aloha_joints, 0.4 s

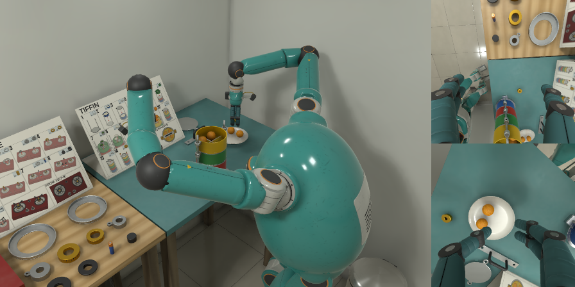R joints 112 104 -90 123 105 -83 -67, 381 -364 978, -1 -1 -100, -31 95 0, 39, tips 0 -29 145, 12 27 146, -12 27 147. L joints 126 71 -75 96 -64 105 31, 463 203 1149, 1 0 -100, 90 -43 1, 126, tips 0 75 146, 12 -74 147, -12 -74 147. Torso joints 439. Base. Camera -192 1120 1945, 34 -75 -57, -91 -41 0
[2.205, 1.240, -1.302, 1.676, -1.125, 1.828, 0.549, 1.00, 0.000, 0.075, 0.146, 0.012, -0.074, 0.147, -0.012, -0.074, 0.147, 1.952, 1.811, -1.574, 2.140, 1.832, -1.454, -1.176, 0.31, 0.000, -0.029, 0.145, 0.012, 0.027, 0.146, -0.012, 0.027, 0.147, 0.439, 0.000, 0.000, 0.000]

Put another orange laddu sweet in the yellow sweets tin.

[2.205, 1.240, -1.302, 1.676, -1.125, 1.829, 0.548, 1.00, 0.000, 0.075, 0.145, 0.012, -0.073, 0.147, -0.012, -0.074, 0.147, 1.844, 1.874, -1.626, 2.097, 1.760, -1.347, -1.239, 0.31, 0.000, -0.028, 0.145, 0.012, 0.028, 0.146, -0.012, 0.027, 0.146, 0.439, 0.000, 0.000, 0.000]
